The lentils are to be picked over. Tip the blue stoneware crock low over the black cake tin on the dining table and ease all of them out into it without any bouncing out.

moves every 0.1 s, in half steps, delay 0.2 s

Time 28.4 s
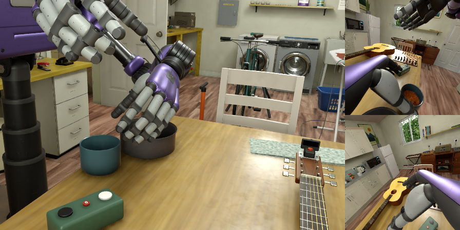C519 R477510410577562489486500401168t526481716i537682718m507683719r478684713l451681680e353461361 L463582476433568472472511595168t526518716i537318718m507317719r478316713l451319680e466581634

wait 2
L487512500t500495501i500505501m500505500r500505500l500503502
L474530497t500489501i500512501m500512500r500512500l500509505
L460550492t500492501i500512501m500512500r500512500
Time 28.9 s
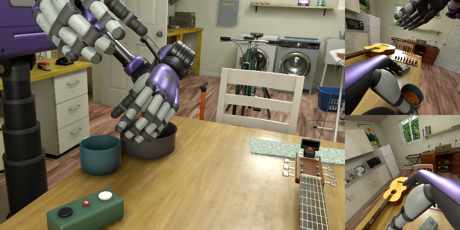C519 R477510410577562489486500401168t526481716i537682718m507683719r478684713l451681680e353461361 L463582476433568472472511595168t526518716i537318718m507317719r478316713l451319680e466582634

L454560490t500494500i500504500m500505500r500505500l500507503
L457560490t500498500r500504500
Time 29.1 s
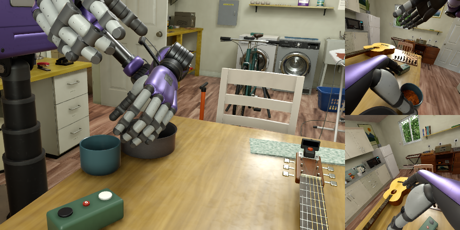C519 R477510410577562489486500401168t526481716i537682718m507683719r478684713l451681680e353461361 L459586475433569473472510595157t527510718i537328720m507326719r478325713l451325683e463585635

L461552491t500494501i500501500m500501500
L468540491t500498500m500503500r500502500
